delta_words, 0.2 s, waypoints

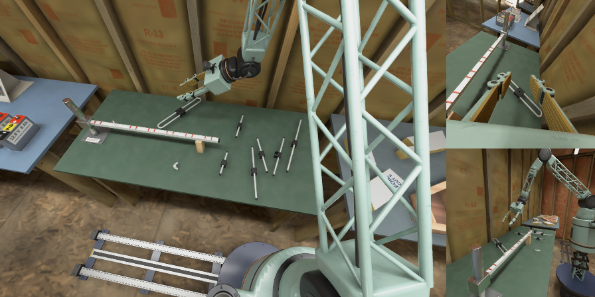R -179 587 697, -80 57 20, 10 -20 97, 56. Base. Camera 799, 0 84 55, 100 0 0

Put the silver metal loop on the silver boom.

R left 11 down 24 away 9 tipnear 3 cw 10 tipleft 1
